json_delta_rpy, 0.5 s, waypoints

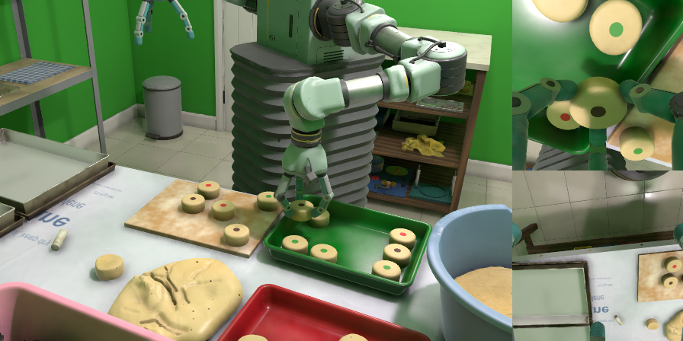R 449 -55 334, 0 0 -100, 0 100 0, 142, tips 0 -82 147, 71 41 147, -71 41 147. L 371 501 73, 0 0 -100, 100 2 0, 44, tips 0 31 146, 26 -14 146, -26 -15 146. Base. Camera 963 1281 649, -47 -76 -45, -86 52 2

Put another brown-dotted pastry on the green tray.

{"right": {"position": {"x": 0.9, "y": -0.3, "z": -0.4}, "rotation": {"roll": 0.0, "pitch": 0.1, "yaw": 0.0}}, "left": {"position": {"x": -7.0, "y": 9.2, "z": -3.7}, "rotation": {"roll": 0.1, "pitch": 0.1, "yaw": 1.0}, "grip": 0.21, "thumb": {"thumb_x": 0.0, "thumb_y": -4.2, "thumb_z": -1.2}, "index": {"index_x": -6.2, "index_y": 2.7, "index_z": -2.0}, "middle": {"middle_x": 4.4, "middle_y": 2.6, "middle_z": -1.2}}, "base": {"forward": -0.1, "left": -0.1, "turn_left": 0.0}}
